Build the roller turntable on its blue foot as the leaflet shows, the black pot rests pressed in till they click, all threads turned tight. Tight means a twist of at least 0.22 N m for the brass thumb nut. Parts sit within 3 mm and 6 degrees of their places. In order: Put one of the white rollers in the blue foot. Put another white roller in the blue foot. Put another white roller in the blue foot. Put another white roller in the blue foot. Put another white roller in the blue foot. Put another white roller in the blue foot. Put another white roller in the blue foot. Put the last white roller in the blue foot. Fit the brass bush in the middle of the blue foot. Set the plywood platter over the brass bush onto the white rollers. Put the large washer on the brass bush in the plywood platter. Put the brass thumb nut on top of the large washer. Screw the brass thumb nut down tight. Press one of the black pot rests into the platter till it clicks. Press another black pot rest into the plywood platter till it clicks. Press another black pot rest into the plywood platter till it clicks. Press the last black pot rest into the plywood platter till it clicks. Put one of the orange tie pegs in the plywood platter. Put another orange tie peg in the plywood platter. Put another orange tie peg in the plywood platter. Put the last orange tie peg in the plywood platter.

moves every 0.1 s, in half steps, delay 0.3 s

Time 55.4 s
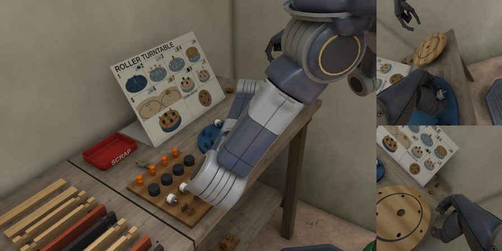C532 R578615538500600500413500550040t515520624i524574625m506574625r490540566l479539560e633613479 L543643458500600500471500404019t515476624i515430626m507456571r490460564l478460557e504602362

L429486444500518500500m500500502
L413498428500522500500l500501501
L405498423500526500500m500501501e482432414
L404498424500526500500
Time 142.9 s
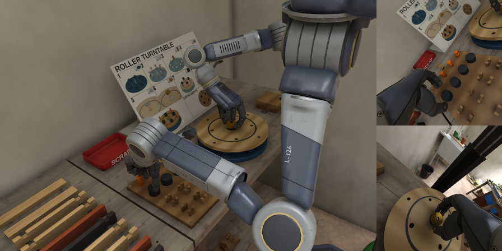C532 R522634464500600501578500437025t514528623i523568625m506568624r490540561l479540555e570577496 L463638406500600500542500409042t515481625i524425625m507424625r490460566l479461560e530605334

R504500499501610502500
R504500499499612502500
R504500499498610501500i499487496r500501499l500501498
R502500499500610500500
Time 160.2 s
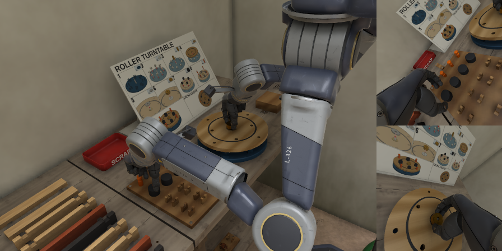C532 R522635463499600500483500599025t514528624i524567625m506568625r490543556l478542551e593611471 L463638406500600500542500409042t515481625i524425625m507424625r490460566l479461560e530605334

R503498503500522500500e495502443
R503498503500520500500e493498448
R502500501500522500500t501515495m500492497e491494451
R502498501501530502500t501507498i499497499m500496499e485488442
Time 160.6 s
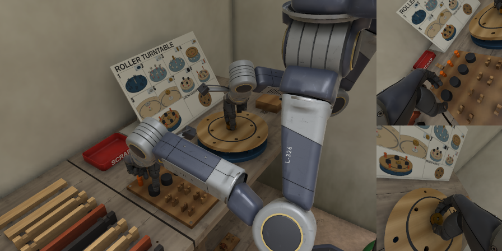C532 R522635463500600500499500600025t514528624i524567625m506569625r490543556l478542551e593614456 L463638406500600500542500409042t515481625i524425625m507424625r490460566l479461560e530605334

R503498503501540502500t500499500i500501500m500501500e477480429
R502500501500540500500t500499500i500502500m500502500e473476430
R504500499499524498500t500498500i500504500m500503500
Rt501497500i500504500m500504500
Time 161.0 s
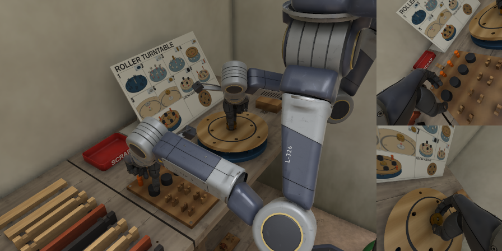C532 R522635464499600500524500597028t514526624i524567625m506569625r490543556l478542551e590611439 L463638406500600500542500409042t515481625i524425625m507424625r490460566l479461560e530605334

hold
Rt500497500m500501500r500499502l500499501
R502498499501494502500t500498500m500499500r501497503l500499503e505500495
R502498499500472500500m500499500r500498506l500499503e524508490
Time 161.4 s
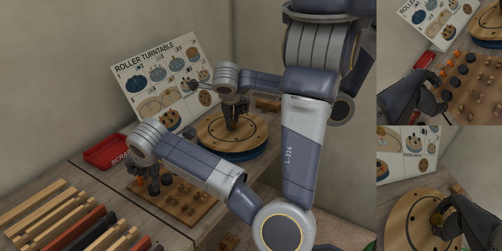C532 R523635464500600500534500594034t514523624i524572625m506573625r490543556l478542551e587609435 L463638406500600500542500409042t515481625i524425625m507424625r490460566l479461560e530605334

R504500499500446500500r500499504l501498504
R504500501500418500500r500500503l501499505
R504500501500398500500r500500502
R504498501500392500500r500500502l500500502
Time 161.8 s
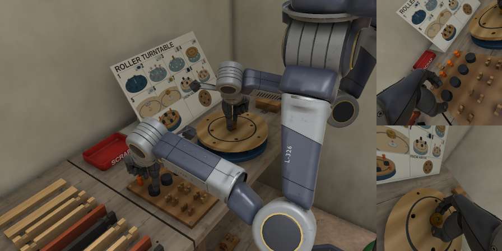C532 R523635464500600500513500599036t515521624i524572625m506573625r490540561l478540555e593612435 L463638406500600500542500409042t515481625i524425625m507424625r490460566l479461560e530605334

R504498501500392500500r500500502l500500502
R504500499500390500500r500500502
R502500499498390501500r500500502
R502498501499396502500
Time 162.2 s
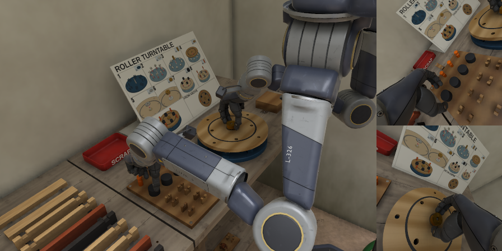C532 R523635464501600500446500584036t515521624i524572625m506573625r490540564l478539558e606617442 L463638406500600500542500409042t515481625i524425625m507424625r490460566l479461560e530605334

R503498503499400502500
R501500504500400500500
R501500502500400500500
R502498499498396501500
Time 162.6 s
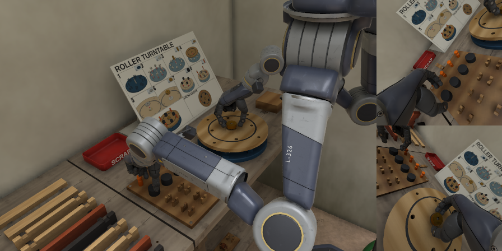C532 R523635464500600500402500518036t515521624i524572625m506573625r490540566l478539560e616619448 L463638406500600500542500409042t515481625i524425625m507424625r490460566l479461560e530605334

R502498499498392501500
R502498499501390502500e405472523
R502498499501390502500
R502498499500412500500
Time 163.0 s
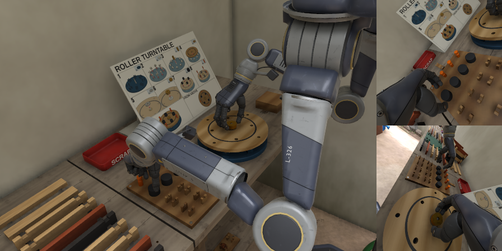C532 R523635464501600500417500444036t515521624i524572625m506573625r490540566l478539560e605618449 L463638406500600500542500409042t515481625i524425625m507424625r490460566l479461560e530605334

R501498504500440500500e462478537
R502498501500456500500e488486557
R502498499500462500500e498488571
R502500499500462500500e497484569
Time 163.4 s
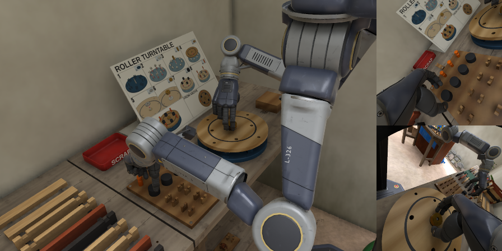C532 R523635464500600500476500403036t515521624i524572625m506573625r490540566l478539560e587611455 L463638406500600500542500409042t515481625i524425625m507424625r490460566l479461560e530605334

R502500499500456500500e491476569
R502500499500446500500e482462575
R502500499500436500500e474448575
R502500499500430500500e466438567
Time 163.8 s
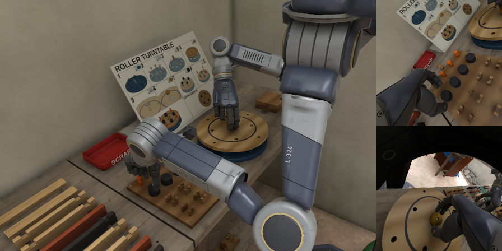C532 R522634464500600500507500400036t515521624i524572625m506573625r490540566l478539560e585608469 L463638406500600500542500409042t515481625i524425625m507424625r490460566l479461560e530605334

R504500499500422500500e453424558
R504500499500412500500t500501500i500499500m500499500e444412546
R502500499498418501500t500509500i500490500m500490500e445418527
R502500499498432499500t501504500i499498500m500498500l500500499e454436508
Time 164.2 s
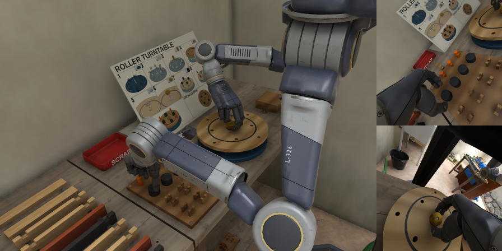C532 R522635464500600501555501416036t515521624i524572625m506573625r490540566l478539560e580597485 L463638406500600500542500409042t515481625i524425625m507424625r490460566l479461560e530605334

R504498499500456500500t501512498i499495499m500495498r500501498l501500498
Rt502520494i498490497m500492496r500500497l501500497
R504500501500514500500t502524492i498487496m500488495r500500497e503488512
R505500503500544500500t502522492m500489496r500500497l501500497e512484530
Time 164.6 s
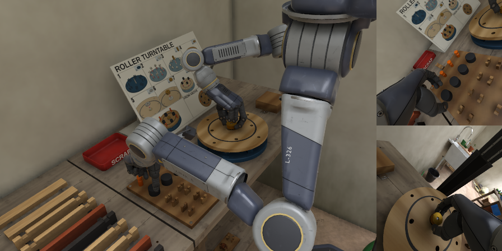C532 R522635464500600500591500459029t515526624i524570626m506569625r490540566l478539559e569581491 L463638406500600500542500409042t515481625i524425625m507424625r490460566l479461560e530605334

R504500501500572500500t503525492i499485496m500487496r500500497e536500542
R504500501500596500500t504524492r500500497l500500498
R504500501500608500500i498486496r500500497l500500498
R504500501500612500500e597556530
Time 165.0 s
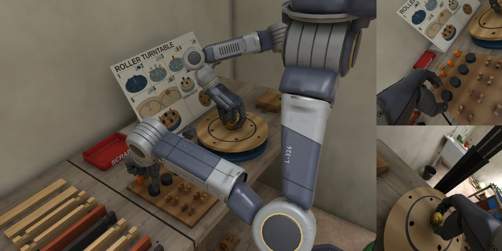C532 R522635464500600500582500443025t513529623i523568625m506568624r490540562l479539556e569578494 L463638406500600500542500409042t515481625i524425625m507424625r490460566l479461560e530605334

R504500501500612500500t506525491m499487495r500501498l500501498
R504500501501612502500
R504500499501612502500
R504500499499612502500r500501499l500501499
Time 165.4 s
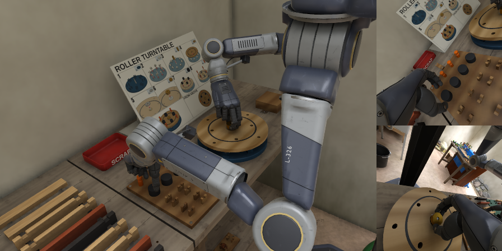C532 R523635464501600501505501400024t513528624i524567625m507568625r490540558l479540553e592590504 L463638406500600500542500409042t515481625i524425625m507424625r490460566l479461560e530605334

R504500499499612502500
R502500499500612500500
R502500499500612500500t506525491r499501499l500501499
R502500499501612502500
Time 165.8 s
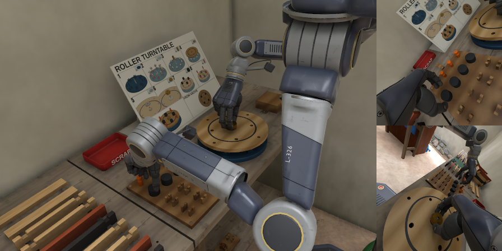C532 R523635464500600500429500430024t513529624i524568625m506568625r490541557l478541552e612604496 L463638406500600500542500409042t515481625i524425625m507424625r490460566l479461560e530605334

R501500498501612502500
R501500498500614500500
R501500498500614500500
R502500499501612502500
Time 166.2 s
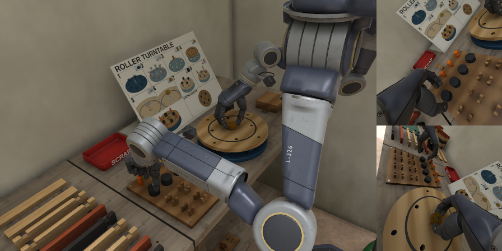C532 R523635464500600500400500496024t515528624i524568625m506567625r490542556l478542551e619613483 L463638406500600500542500409042t515481625i524425625m507424625r490460566l479461560e530605334

R500500500501612502500e407480508
R500500500502612501500
R500498500502586501500
R500498500500550500500
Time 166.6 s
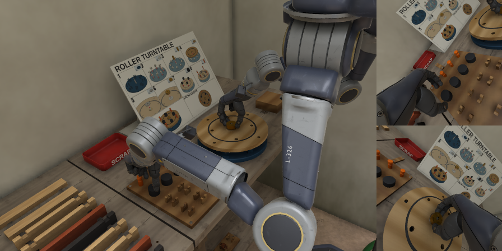C532 R523635464500600499430501572024t515528624i524568625m506567624r490542556l478542551e610615474 L463638406500600500542500409042t515481625i524425625m507424625r490460566l479461560e530605334

R501498502500530500500
R498496501501524502500e488506462
R498496501501522502500e502518429
R501498502501522502500e504516422
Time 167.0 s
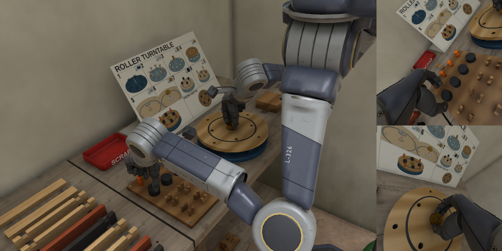C532 R523635463501600500477500597024t514528624i524567625m506567625r490542556l478542551e594611473 L463638406500600500542500409042t515481625i524425625m507424625r490460566l479461560e530605334

R501498502501524502500e501510432
R501498502501524502500e496504439
R501498502501522502500e494500444
R501498502502522501500e492496446
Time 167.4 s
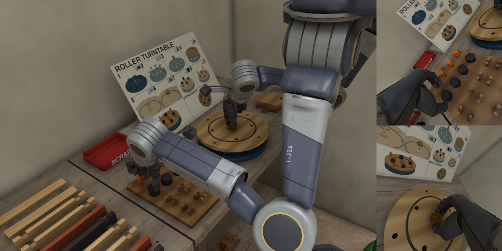C532 R523635463500600500493500600024t514528624i524567625m506567625r490542556l478542551e593613461 L463638406500600500542500409042t515481625i524425625m507424625r490460566l479461560e530605334

R501498502502528501500t503514496i499493498m500494498e487490441
R501498502501538502500t500501500i500500501m500499500e479482429
R501498502501544502500t500499500i500502500m500501500e472476427
R502500501502530499500t501498500i500503500m500502500e480482449
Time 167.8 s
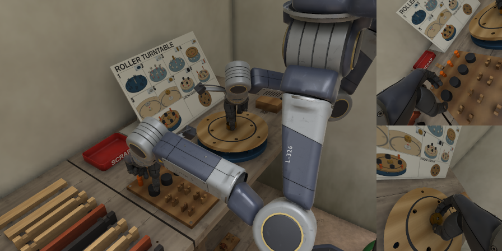C532 R523635463500600500510500599024t514528624i524567625m506567625r490542556l478542551e592614448 L463638406500600500542500409042t515481625i524425625m507424625r490460566l479461560e530605334

R504500501502512499500t502497500i500504500m500503500
Rt501497500i500503500m500503500
Ri500501500
Rt501497500m500501500r500500503l501498502
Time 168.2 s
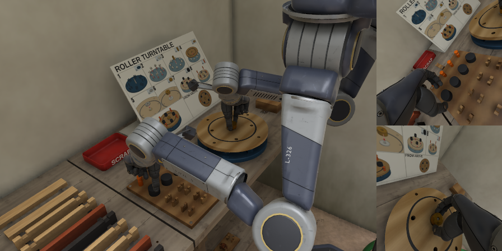C532 R522635464500600500534500594031t513524624i524571625m506571625r490542556l478542551e587610435 L463638406500600500542500409042t515481625i524425625m507424625r490460566l479461560e530605334

Rr500499504l500499503
R502500499500490500500i500501500r500498507l501498505
R502500499500466500500r500499505l500499503e528510495
R504498501500440500500r500500504l501498503
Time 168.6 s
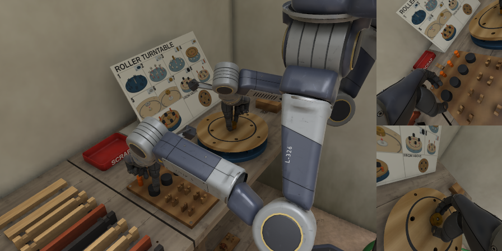C532 R523635464500600500534500594036t514522624i524572625m506573625r490542558l478541552e587610435 L463638406500600500542500409042t515481625i524425625m507424625r490460566l479461560e530605334

R506498500500414500500r500500502l501499503
R504500501500398500500r500500502
R504500501500392500500
R504500499498390501500r500500501l500500501
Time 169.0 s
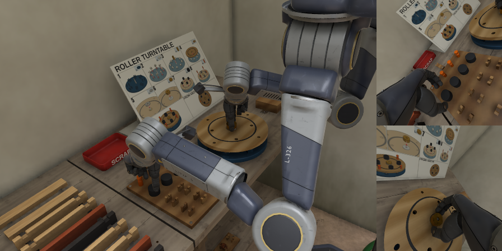C532 R522635464500600500501500600037t515521624i524573625m506573625r490540564l479539557e593612435 L463638406500600500542500409042t515481625i524425625m507424625r490460566l479461560e530605334

R504498499498390501500
R502498501500392500500
R502498501501396502500
R501500504499400502500
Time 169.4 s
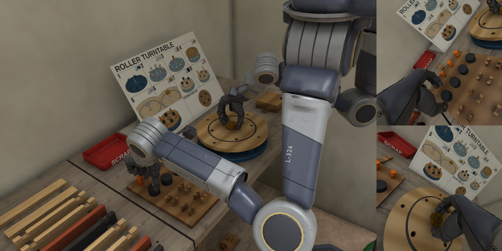C532 R523635463501600500420501560037t515521624i524573625m506573625r490540566l479539559e614619447 L463638406500600500542500409042t515481625i524425625m507424625r490460566l479461560e530605334

R501500504498400501500
R501498502500400500500
R502498501500396500500
R502500499500392500500
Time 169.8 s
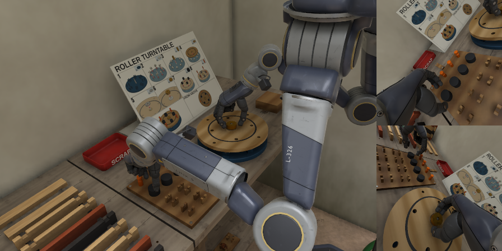C532 R523635464500600500400500495037t515521624i524573625m506573625r490540566l479539559e615619448 L463638406500600500542500409042t515481625i524425625m507424625r490460566l479461560e530605334

R502500499498390501500e405470525
R502498501498392501500
R502496501501416502500
R501498502501446502500e468482537
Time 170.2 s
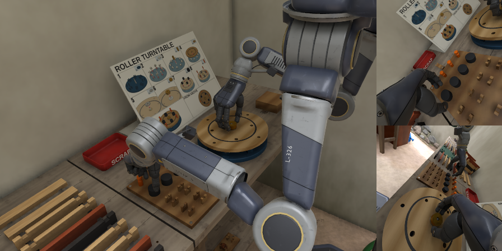C532 R523635464501600500442500418037t515521624i524573625m506573625r490540566l479539559e594614452 L463638406500600500542500409042t515481625i524425625m507424625r490460566l479461560e530605334

R502498499500458500500e490488558
R502498501500460500500e498486571
R502500501500462500500e497482569
R502502499500456500500e491474569
